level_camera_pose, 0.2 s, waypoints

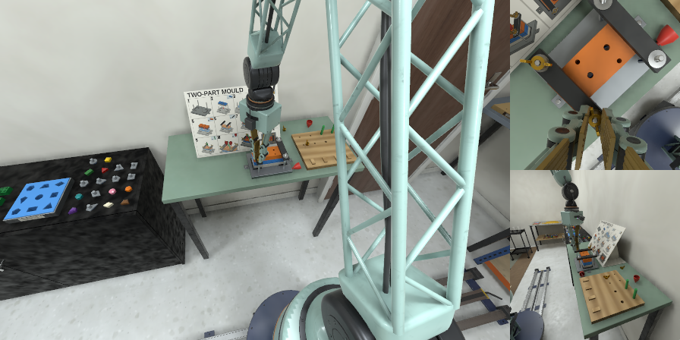R 17 603 588, 0 100 0, 76 0 -65, 16. Camera 726, 0 76 64, 100 0 0
R504651397500600500576500435016

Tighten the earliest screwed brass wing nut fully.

R504651397500600500565500424008
